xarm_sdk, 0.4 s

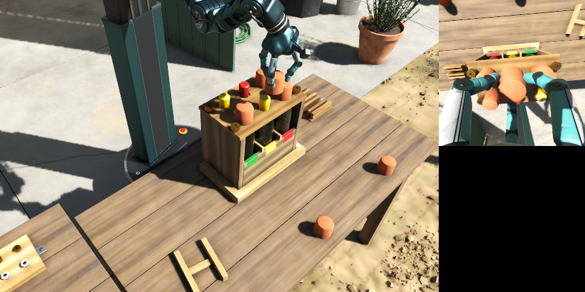R 614 -170 397, 1 -3 -100, -76 -65 1, 49, tips 0 -32 152, 28 16 152, -29 17 152. Base. Camera 981 -1003 1037, -39 58 -72, 83 56 0
arm.set_servo_cartesian([614.2, -169.7, 396.6, 179.3, -2.0, -49.3])
arm.set_gripper_position(279)
arm.move_thumb(0.0, -32.1, 152.3)
arm.move_index(27.7, 16.0, 152.2)
arm.move_middle(-29.1, 16.8, 152.1)
base.move(0.0, 0.0, 0.0)

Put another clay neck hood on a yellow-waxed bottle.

arm.set_servo_cartesian([616.7, -167.9, 394.5, 179.1, -1.9, -49.3])
arm.set_gripper_position(193)
arm.move_thumb(0.0, -21.0, 148.8)
arm.move_index(14.7, 5.0, 146.2)
arm.move_middle(-17.1, 9.8, 148.1)
base.move(-24.7, 0.2, -0.9)
